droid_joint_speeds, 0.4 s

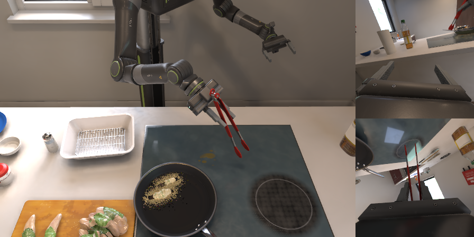R joints 24 33 93 30 -50 26, 703 -375 231, 91 6 -41, 8 94 33, 29. L joints -2 28 83 -58 40 -115, 543 305 77, 81 -59 -7, -58 -76 -30, 110. Torso joints 875. Camera 1017 -910 844, -49 50 -71, 71 70 0

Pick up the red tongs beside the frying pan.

[0.06, 0.01, 0.00, -0.36, -0.17, -1.14, 0.75, 0.00, 0.00, 0.00, 0.00, 0.00, 0.00, 0.00, 0.000]
